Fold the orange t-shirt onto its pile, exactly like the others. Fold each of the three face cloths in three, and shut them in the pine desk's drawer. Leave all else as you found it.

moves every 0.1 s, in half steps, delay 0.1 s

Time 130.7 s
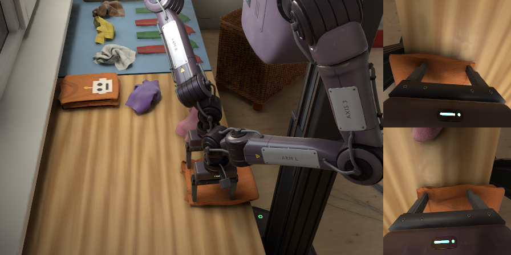C541 R521737482500600500599500514095e486628537 L525737449500600501401500485096e594647402

R525504506 L525502504
R520504506 L518502502
R513504505 L510502502
hold
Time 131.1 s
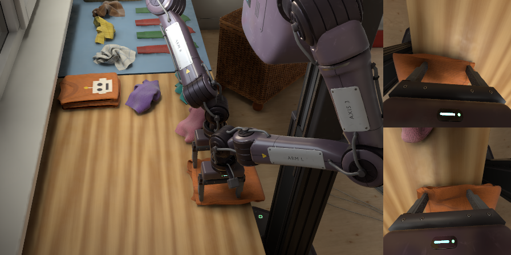C541 R524737482500600500599500514095e487629537 L529737450500600501401500486096e595646400

hold
hold
R503476503 L501474501
R503450503501500499500 L501448501497500500500
R501444501 L500442500
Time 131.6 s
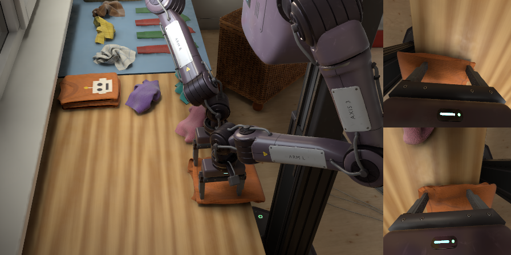C541 R524732483500600500599500514096e486628538 L529732450500600500401500486096e596645399

R500448500500502500500e486480500 L500450500499500501497
R499456501501508501500 L499458499500488500500
R498464504501514501500 L500466497500476500495
R495468510500516500500 L500472494500472500500
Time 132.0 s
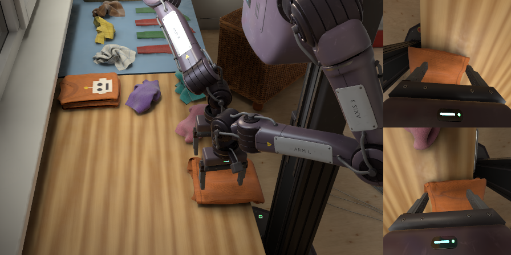C541 R524723483500600501599500510096e484625539 L529723449500600500402500479096e599644398

R491470514500516500500 L497474491500472500500
R488472517500516500500 L498476489499470499500
R487474521500518500500 L496478487500470500495
R485474522500518500500 L495480483499472501500
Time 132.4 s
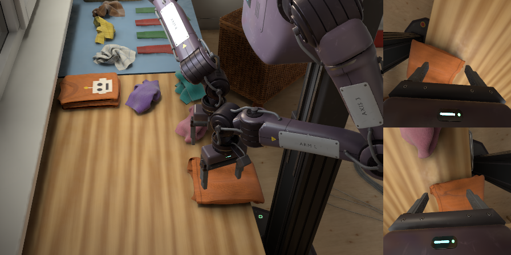C541 R522717486500600500600500498096e483623544 L528717447500600500409500458086e603642401

R484476524500516500500 L496480481499472501500
R481478526500516500500 L495482480500470500500
R481478526500518500500 L496484481500470500496
R479480528500518500500 L495486483500472500500
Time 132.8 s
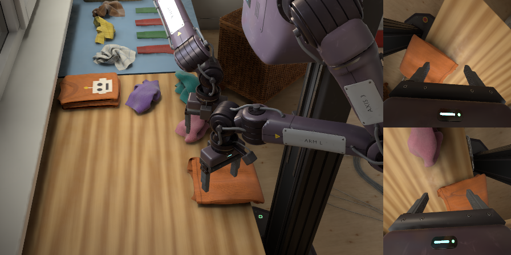C541 R517711491500600500599500484096e482619551 L527713443500600500421500439082e606641404

R479482528501516501500 L494486481500472500500
R481484526501516501500 L495488483500470500500
R481484523500516500500 L496490484499472501496
R482484522500516500500e502478531 L496492484499472501500
